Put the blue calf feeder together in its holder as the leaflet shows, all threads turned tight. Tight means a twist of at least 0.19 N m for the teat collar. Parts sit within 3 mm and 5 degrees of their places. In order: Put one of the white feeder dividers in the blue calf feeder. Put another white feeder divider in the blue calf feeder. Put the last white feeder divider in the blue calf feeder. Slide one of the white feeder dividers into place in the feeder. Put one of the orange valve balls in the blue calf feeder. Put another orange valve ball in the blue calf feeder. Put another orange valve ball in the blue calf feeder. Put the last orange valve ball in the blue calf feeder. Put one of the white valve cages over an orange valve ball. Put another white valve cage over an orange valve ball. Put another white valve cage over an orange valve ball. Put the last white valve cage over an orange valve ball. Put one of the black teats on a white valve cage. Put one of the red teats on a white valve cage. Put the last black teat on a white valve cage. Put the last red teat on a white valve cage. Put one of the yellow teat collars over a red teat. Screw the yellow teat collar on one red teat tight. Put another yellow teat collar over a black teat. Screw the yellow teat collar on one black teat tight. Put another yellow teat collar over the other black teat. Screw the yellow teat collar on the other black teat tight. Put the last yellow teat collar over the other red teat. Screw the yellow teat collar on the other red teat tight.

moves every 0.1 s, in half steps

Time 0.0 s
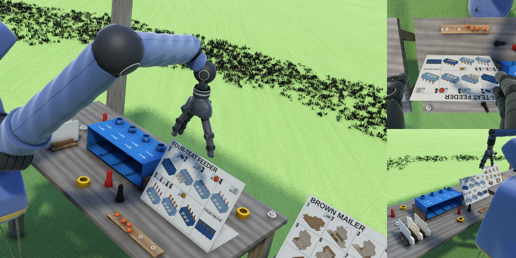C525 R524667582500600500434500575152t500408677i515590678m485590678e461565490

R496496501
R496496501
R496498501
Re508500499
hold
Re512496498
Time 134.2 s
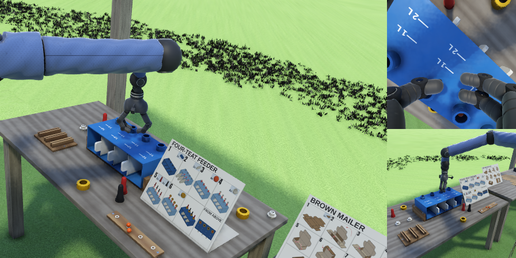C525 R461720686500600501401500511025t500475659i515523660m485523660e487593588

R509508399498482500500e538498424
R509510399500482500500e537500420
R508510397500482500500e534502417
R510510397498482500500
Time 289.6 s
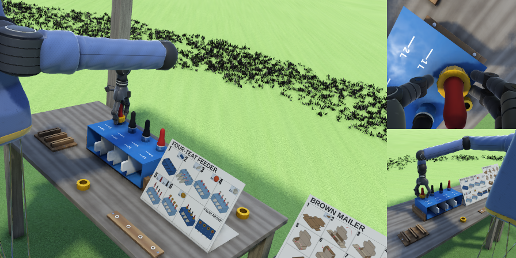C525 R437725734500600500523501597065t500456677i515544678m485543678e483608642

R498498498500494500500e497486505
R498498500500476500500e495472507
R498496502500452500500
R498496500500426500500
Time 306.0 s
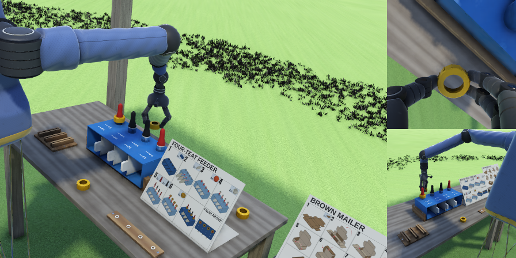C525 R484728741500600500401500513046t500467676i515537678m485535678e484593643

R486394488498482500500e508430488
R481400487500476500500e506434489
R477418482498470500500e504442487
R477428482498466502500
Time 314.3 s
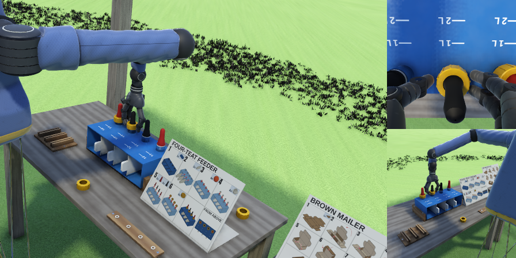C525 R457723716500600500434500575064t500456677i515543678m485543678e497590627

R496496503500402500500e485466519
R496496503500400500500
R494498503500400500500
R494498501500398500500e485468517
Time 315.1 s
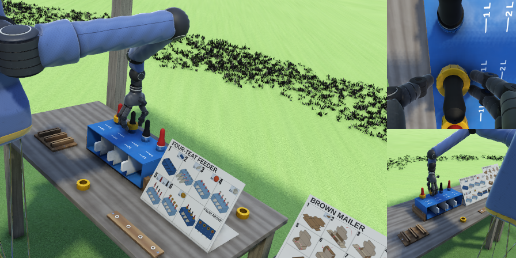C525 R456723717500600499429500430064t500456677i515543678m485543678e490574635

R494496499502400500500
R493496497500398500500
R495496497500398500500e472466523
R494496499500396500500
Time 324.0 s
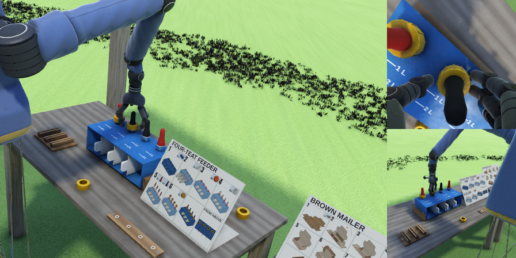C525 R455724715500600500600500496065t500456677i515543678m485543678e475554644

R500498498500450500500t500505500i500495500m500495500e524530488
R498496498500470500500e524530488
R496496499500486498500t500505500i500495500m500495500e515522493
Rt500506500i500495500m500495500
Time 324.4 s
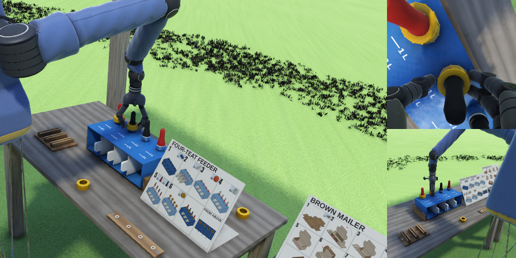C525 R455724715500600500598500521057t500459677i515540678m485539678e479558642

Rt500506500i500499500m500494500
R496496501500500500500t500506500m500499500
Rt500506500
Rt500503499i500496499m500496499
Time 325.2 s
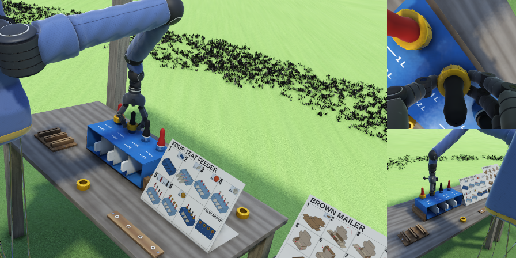C525 R455724715500600500600500506048t500467676i515538678m485536678e483563639

R494496503500592500500
R494496503502602500500
R496496503500602500500
R496496503500600500500
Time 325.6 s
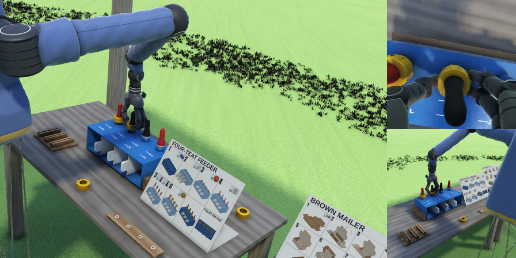C525 R455724716500600500571500430047t500467676i515538678m485536678e489572635

R496496503500602500500
R498496502500600500500
R498496502500600500500e512540490
R498496500500602500500
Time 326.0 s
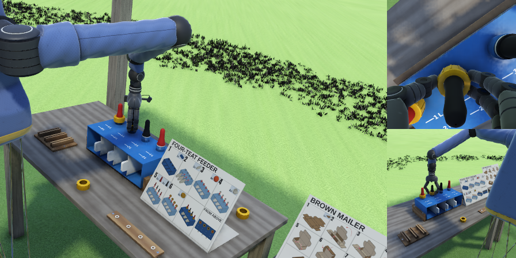C525 R455724717500600500502500400047t500467676i515538678m485536678e493581632

R498496500500602500500
R500496500500602500500
R500496500500602500500
R500496500500600500500
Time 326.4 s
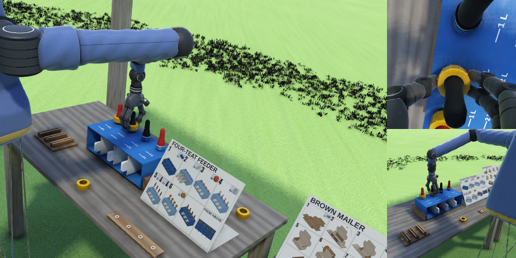C525 R456724717500600500432500426047t500466676i515538678m485535678e496590628

R500496498500600498500
R498496498500598500500
R498496498500596500500e503524495
R497496496500596500500
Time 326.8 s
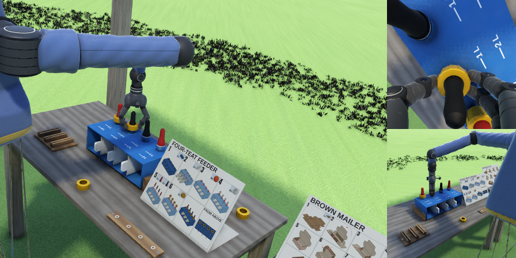C525 R457724716500600500400500492047t500466676i515538678m485535678e498597626

R497496496500598500500
R497496496500598500500e504530489
R497496496500596500500
R495496497500596500500
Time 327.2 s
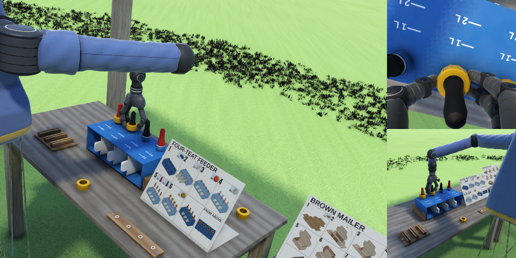C525 R457724716500600500421500561047t500466676i515537678m485535678e499603623

R495496497500596500500e503530491
R495496497500596500500
R495496497500598500500
R493496497500598500500e501526492
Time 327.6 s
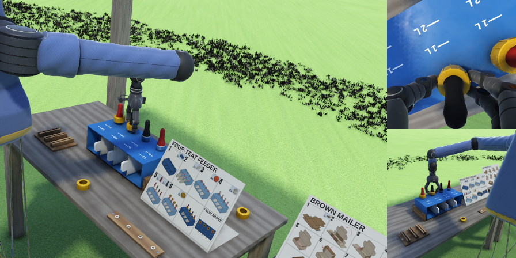C525 R456725715500600500483500598047t500466676i515537678m485535678e499610621

R493496497500590500500e498512500
R494496499500568500500e499486504
R496496499500548500500t500509498i500494499m500493499e499466508
R496496499500528500500t500501500i500499500m500499500e499472506
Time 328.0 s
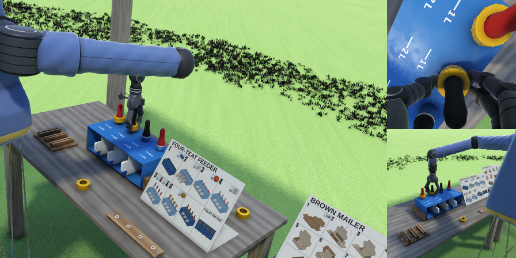C525 R456725715500600500529500596048t500466677i515538678m485535678e499607622

R496496499500512500500t500499500i500501500m500501500e499484504
Rt500497500i500502500m500502500
Rt500497500i500504500m500503500
Rt500492500i500506500m500506500
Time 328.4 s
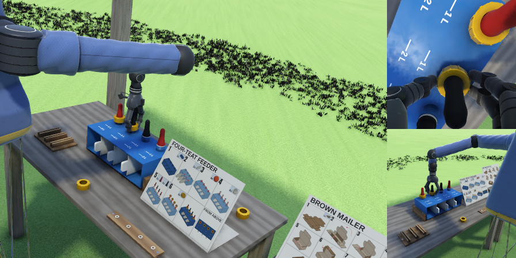C525 R456724715500600500532500595053t500463677i515540678m485538678e499604623

Rt500492500i500506500m500507500
Ri500502500m500504500
Ri500499500
R498496500500494500500e497490507
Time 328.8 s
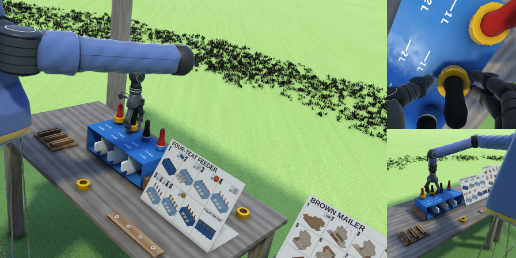C525 R456725715500600500531500595065t500456677i515544678m485543678e499605622

R498496500500476500500e496466511
R498496500500452500500e494460513
R500496500500426500500
R500496500500410500500
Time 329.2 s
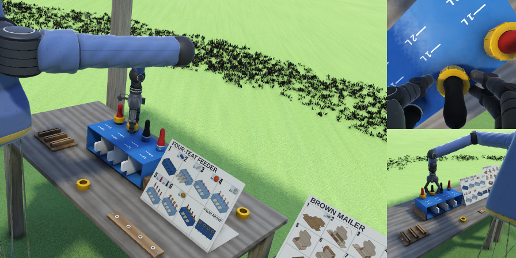C525 R456724715500600500489500599065t500455677i515543678m485543678e498597625

R500498502500404500500
R500498502500402500500e491466516
R499496504500408500500
R496496503500414500500e492484512
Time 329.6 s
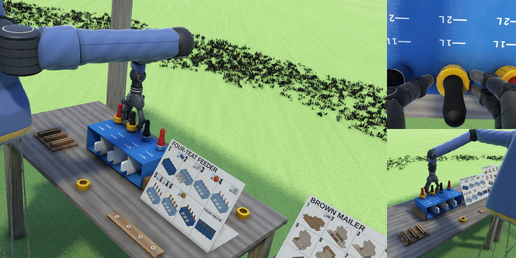C525 R456724716500600499426500567065t500455677i515543678m485543678e497590627

R498498500500412500500
R498496502502406500500
R496496503502400500500e488470514
R494498501500398498500
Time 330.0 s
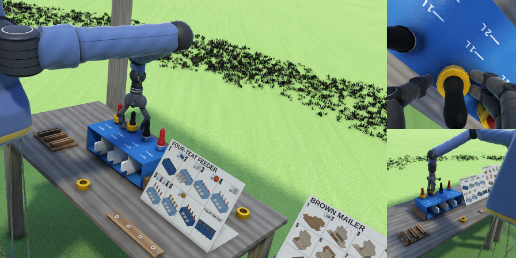C525 R457724716500600500400500502065t500455677i515543678m485543678e495585629

R494496503500398498500e481466522
R494498501500400500500
R494496501500398500500e479462520
R494498499500398500500
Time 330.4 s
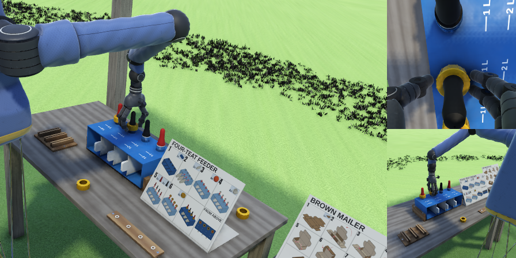C525 R456725717500600500428500431065t500455677i515543678m485543678e491576634

R494494501500400500500
R494496499500400500500e477466520
R493498497500398500500
R494496499500396500500
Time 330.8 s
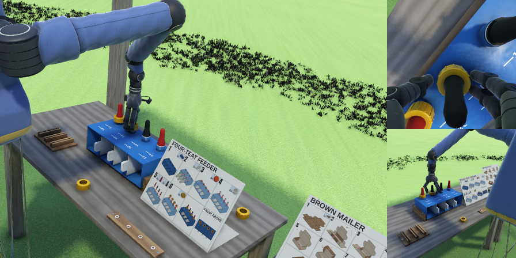C525 R455725717500600500496500400065t500455677i515543678m485543678e486568638

R493498497500396500500e470466524
R495496497502394500500
R495496495500396500500e466466524
R497496494500400500500
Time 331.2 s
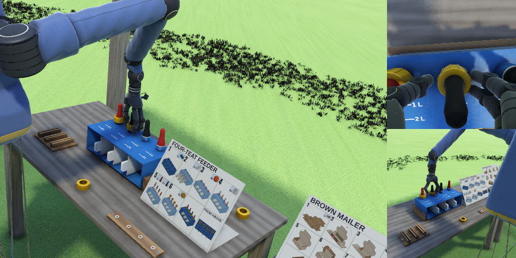C525 R454725716500600500568500427065t500455677i515543678m485543678e479559643

R497496496500404500500
R497496496500408500500e482488513
R497498496500408500500e496500503
R499498496500416500500e508512497
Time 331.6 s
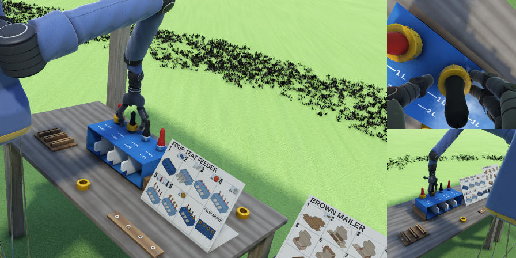C525 R455725715500600500599500489065t500455677i515543678m485543678e474554645

R500498498500432500500e520522488
R500496498500454500500t500505500i500495500m500495500e526528485
R498498498500476500500e522526488
R496498499500488500500t500505500i500495500m500495500
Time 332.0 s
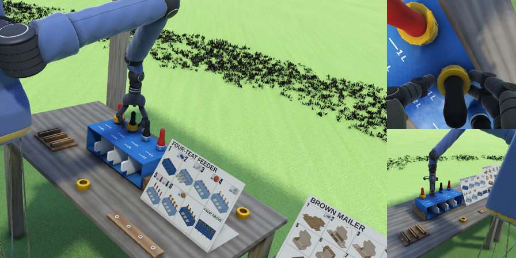C525 R455724715500600500598500519058t500459677i515540678m485539678e479558642

Rt500505500i500499500m500495500e506514499
Rt500505500m500494500
Rt500505500m500499500
Rt500506500
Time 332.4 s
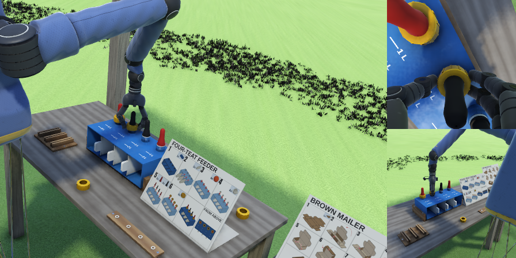C525 R455724715500600500598500520051t500465677i515540678m485538679e479558642

Rt500506500
R498496500500508500500t500502499i500498500m500497499e510518496
R498498500500526500500t500506498i500494499m500492498e531546482
R496498501500548500500t500511496i500489498m500488497e553580466
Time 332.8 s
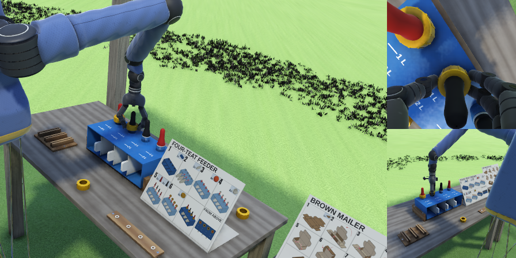C525 R455724715500600500600500506049t500467677i515539678m485537678e482562640

R496498501500574500500t500514496i500488498m500487497e554590462
R496498501500594500500
R496496501500600498500m500488498
R494496503500600498500t500514496
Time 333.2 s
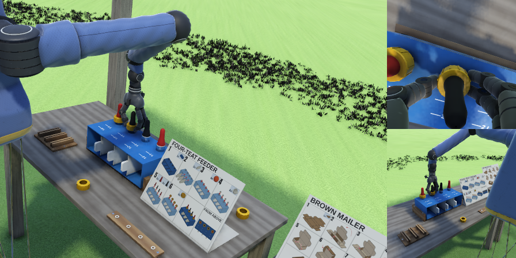C525 R455725716500600500581500441048t500467676i515538678m485536678e491577633

R496498503500598500500
R498496500500598500500e512542490
R498498500500600500500
R498498502500600500500e507540493
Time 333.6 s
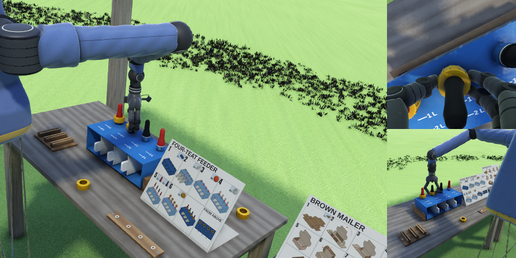C525 R455725716500600500527500404047t500467676i515538678m485536678e495586630

R498496502500594500500
R498496500500588500500e503522495
R498498500500588500500
R498496500500594500500
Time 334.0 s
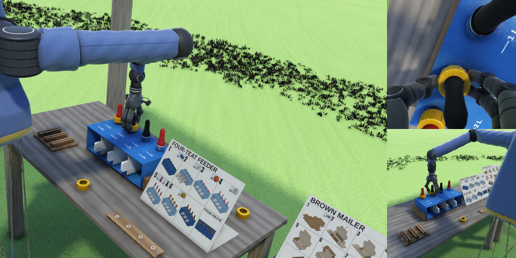C525 R456725717500600500459500409047t500467676i515538678m485536678e496591628

R500496500500598500500e505528495
R500498500500600500500
R498496500500600500500
R498496498500600500500
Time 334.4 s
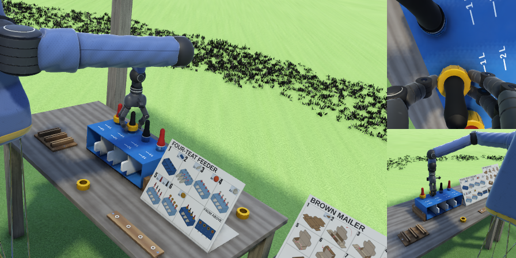C525 R457725716500600500405499470047t500467676i515538678m485536678e498598626

R498498498500600500500e503532493
R498496498500598500500
R498496498500598500500
R496496499500596500500
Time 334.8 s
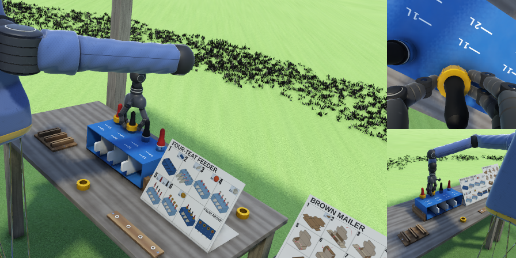C525 R457725716499600500409500542047t500467676i515538678m485536678e499604623

R496496499500596500500e503528491
R496498499500596500500
R496496499500594498500
R496496499500592500500e498506502
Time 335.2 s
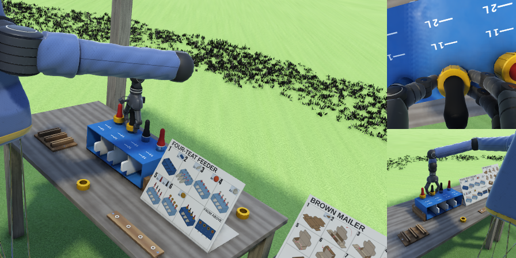C525 R456725715500600500452500588047t500467676i515538678m485536678e499610621

R496498501500582500500e498466511
R496496501500570500500e496450515
R496496501500558500500e497466509
R496496501500550500500e497472507
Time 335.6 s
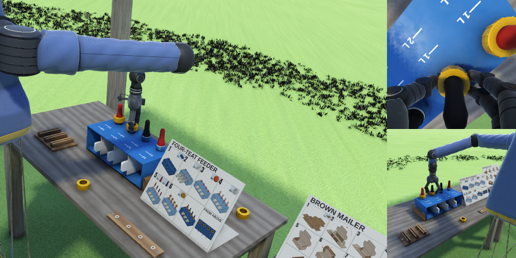C525 R456725715499600500509500600047t500466676i515537678m485536678e499603623

R496496501500542500500e495482509
R496496501500536500500
R498496500500530500500
R498496500502520500500
